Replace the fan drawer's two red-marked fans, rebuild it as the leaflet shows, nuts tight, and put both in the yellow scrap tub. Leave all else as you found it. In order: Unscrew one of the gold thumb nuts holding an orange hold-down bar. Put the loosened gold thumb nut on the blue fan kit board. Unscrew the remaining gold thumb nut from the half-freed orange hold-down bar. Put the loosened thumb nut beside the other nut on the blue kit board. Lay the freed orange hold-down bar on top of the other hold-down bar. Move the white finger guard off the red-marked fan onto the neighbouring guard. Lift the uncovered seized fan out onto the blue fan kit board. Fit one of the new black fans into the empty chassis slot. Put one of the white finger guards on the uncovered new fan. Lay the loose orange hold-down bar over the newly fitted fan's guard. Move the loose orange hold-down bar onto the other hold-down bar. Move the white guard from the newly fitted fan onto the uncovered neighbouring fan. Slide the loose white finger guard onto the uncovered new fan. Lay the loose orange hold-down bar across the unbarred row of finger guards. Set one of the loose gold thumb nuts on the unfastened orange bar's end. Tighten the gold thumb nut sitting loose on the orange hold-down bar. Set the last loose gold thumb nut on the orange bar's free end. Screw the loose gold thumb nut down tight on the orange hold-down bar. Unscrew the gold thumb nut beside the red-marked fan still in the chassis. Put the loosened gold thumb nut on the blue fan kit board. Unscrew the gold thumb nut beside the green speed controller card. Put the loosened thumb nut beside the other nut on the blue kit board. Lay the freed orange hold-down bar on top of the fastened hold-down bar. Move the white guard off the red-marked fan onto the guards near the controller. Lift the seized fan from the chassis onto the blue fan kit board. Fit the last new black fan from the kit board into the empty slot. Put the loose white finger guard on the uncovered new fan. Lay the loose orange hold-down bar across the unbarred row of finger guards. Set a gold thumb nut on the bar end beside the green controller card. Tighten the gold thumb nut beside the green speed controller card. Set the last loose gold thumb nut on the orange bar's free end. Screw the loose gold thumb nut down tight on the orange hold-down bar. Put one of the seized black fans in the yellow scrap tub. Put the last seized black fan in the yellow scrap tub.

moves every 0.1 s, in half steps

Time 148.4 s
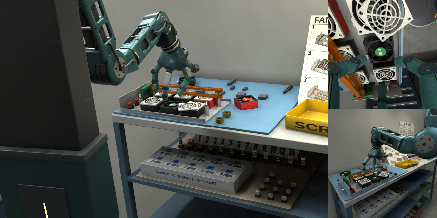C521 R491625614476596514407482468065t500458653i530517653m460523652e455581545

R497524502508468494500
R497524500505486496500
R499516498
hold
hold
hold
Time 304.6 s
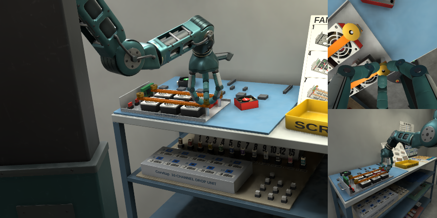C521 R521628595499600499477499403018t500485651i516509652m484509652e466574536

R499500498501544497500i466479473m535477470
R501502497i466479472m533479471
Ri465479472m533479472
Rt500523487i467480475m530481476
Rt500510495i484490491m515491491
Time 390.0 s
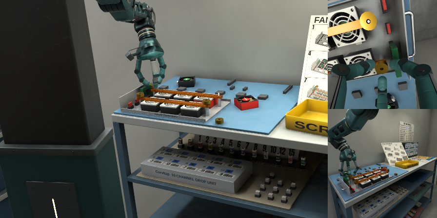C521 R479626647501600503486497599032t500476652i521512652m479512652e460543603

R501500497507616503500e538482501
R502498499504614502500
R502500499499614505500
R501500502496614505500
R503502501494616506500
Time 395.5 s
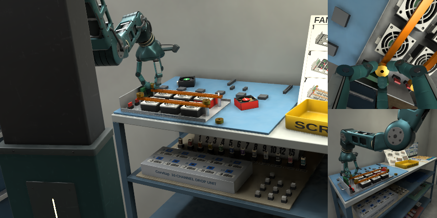C521 R479627647500600499450500413019t500482652i515509652m484509652e452575569

Ri488490493m512490493
Ri488490493m512490493
Ri488490493m512490493
Ri488490493m512490493
Ri488489493m512490493
R503488498500502500500i488489493m512490493
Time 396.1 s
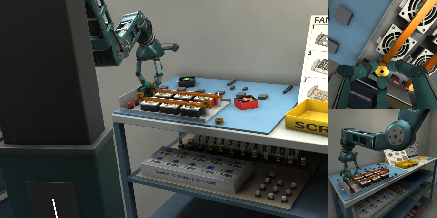C521 R479626647500600500451500413019t500482652i515509652m484509652e452575569

R506472494500506500500i488489493m512489493
R522470478500520500500i488489493m512489493
R542482454500542500500i488489493m512489493
R560492433500560500500i488489493m512489493
R570496423500570500500i488489493m512489493
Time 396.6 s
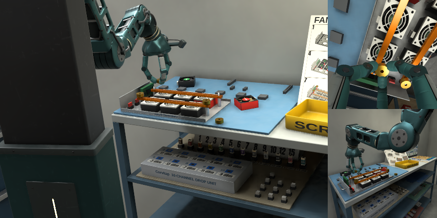C521 R485621641500600500434500425019t500482652i515509652m484509652e453576565

R576500417498576501500i488489493m512489493
R577500419497578499500i488489493m512489493
R575500420499578498500i488489493m512489493
R575500420499576498500i488489493m512489493
R576500417497576499500i489489493m512489493
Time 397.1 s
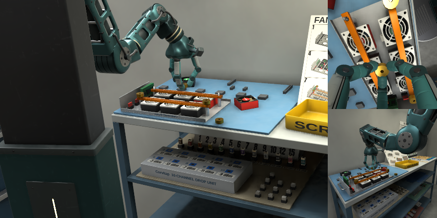C521 R507621617500600500400500491019t500482652i515509652m484509652e458578559

R577498419497576499500i489489493m511489493
R577498419499576498500i489489493m511489493
R577500419499576498500i489489493m511489493
R571506425497572499500t500514494i489489493m511489493
R564516431497564499500i489489493m511489493
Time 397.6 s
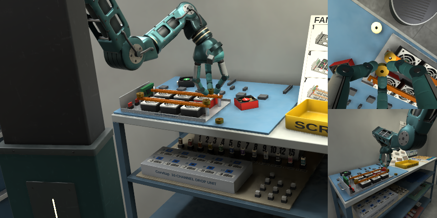C521 R527621596500600500417500556019t500482652i515509652m484509652e467575559

R546532449499548498500i489489493m511489493
R528550469499528498500i489489493m511489493
R512558488500512500500i489489493m511489493
R502558496i489489493m511489493
R497546499t500513493i489489493m511489493
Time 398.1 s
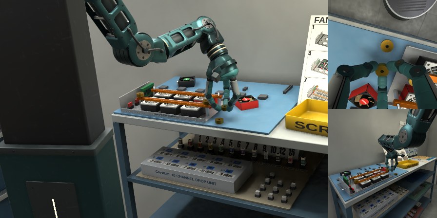C521 R534634588500600500434500575019t500482652i515509652m484509652e472574559

R498534501i489489493m511489493
R500520500i489489493m511489493
Ri489489493m511489493
Ri489489493m511489493
Ri489489493m511489493
Rt500513494i489490493m511490493
Rt500506497i495495497m505495497
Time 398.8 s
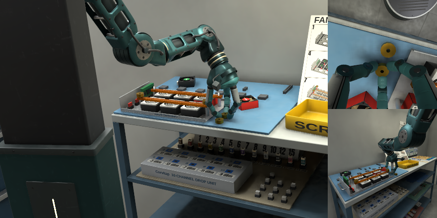C521 R534639588500600500433500575019t500482652i515509652m484509652e472574559

Rt500499500i500500501m500500501
Ri501500500m499500500
Rt500499500i501501500m499501500
Rt500498500i502501499m498501499
Rt500497499i503502499m497502499
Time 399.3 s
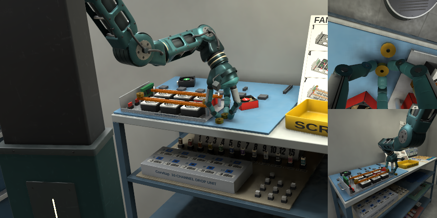C521 R534639588500600500433500575024t500479652i518510652m482510652e472574559

Rt500495500i505503500m496503500
hold
Rm497502501
hold
Rt500499500
hold
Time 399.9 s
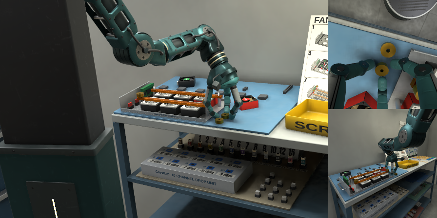C521 R534639588500600500433500575035t500474652i522513652m478513652e472574559

R498486501
R498462501
R500444500
R500438500
R500440500
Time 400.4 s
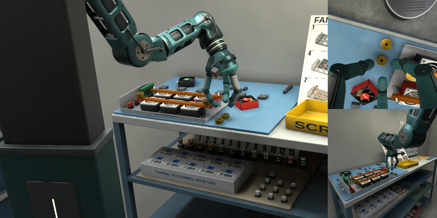C521 R534627589500600500433500575035t500474652i522513652m478513652e472574558

R500444500
R500460500
hold
hold
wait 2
Rt500496502i504502502m496502502
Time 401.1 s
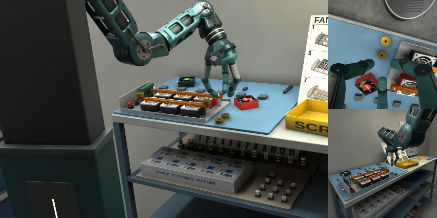C521 R534620588500600500433500575035t500474652i522513652m478513652e473573559

Rt500481505i517510505m484509504
Rt500465505i534520504m466520504
Rt500451499i543525499m457525499
Rt500462496i536521496m464521496
Rt500475495i521512495m479512495
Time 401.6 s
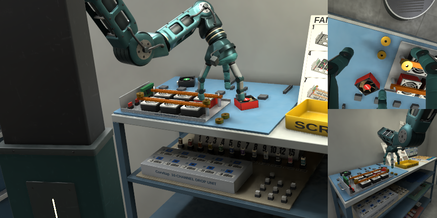C521 R534620589500600500433500575132t500425655i565537656m436537656e473573559

Rt500489497
hold
hold
Rt500502500i498499500m501499500
Rt500513504i491495503m509495503
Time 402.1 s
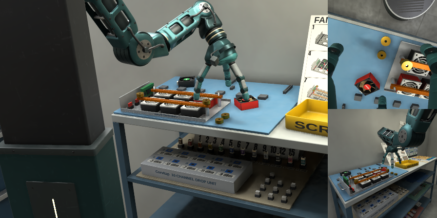C521 R534620589500600500433500575148t500415652i572542653m428542653e473573559

Ri491495503
Rt500513504i491495503m509495503
Rt500513503i491495502m509495502
Rt500513503i491495502m509495502
Rt500513502i491495502m509495502
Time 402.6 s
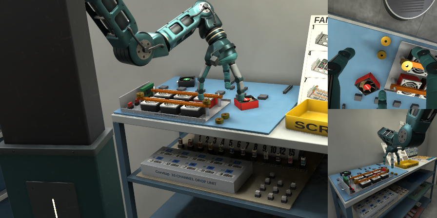C521 R534620589500600500433500575117t500436658i559534656m441534657e473573559

Rt500510501i491495501m509495501
Ri491495501m509495501
Rt500505500i491495501m509495501
Rt500504499i491495500m509495500
Rt500504499i491495500m509495500
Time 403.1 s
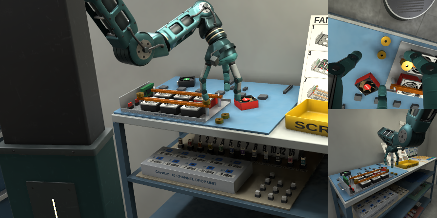C521 R534620589500600500433500575090t500447659i546527658m454527658e473573559

R498498504500498500500t500491496i513508496m486508496
R486498523500488500500t500491494i517510494m482510494
R473500544500476500500t500498495i511506495m488507495
R458502567500466500500t500509497i500500497m500500497
R449502582500458500500t500512499i493496499m507496499
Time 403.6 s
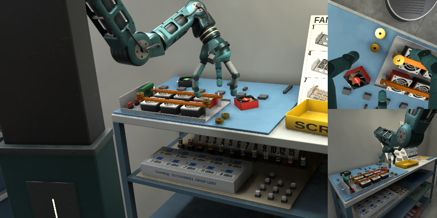C521 R529620597500600500423500564106t500445653i555532653m444532653e470574561

R443500588500454500500t500511499i491495499m509495499
R443500588500452500500t500511494i490494500m509495500
R445500587500454500500t500510491i490494500m510494500
R446502588501454502500t500510488i489494498m510494500
R450504584501456502500t500512489i490494494m510494496
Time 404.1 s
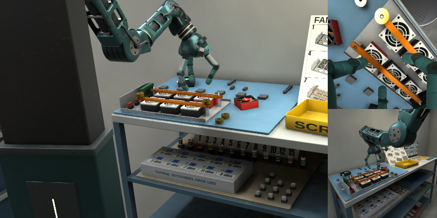C521 R514621620500600499403501526073t500463644i541524652m457525653e464572569

R454510574500460500500i490494489m510494490
R468522552502472499500i489494486m510494486
R482534525503486501500i490494490m510494488
R493526509i497498495m508495493
Ri498499498m503498497
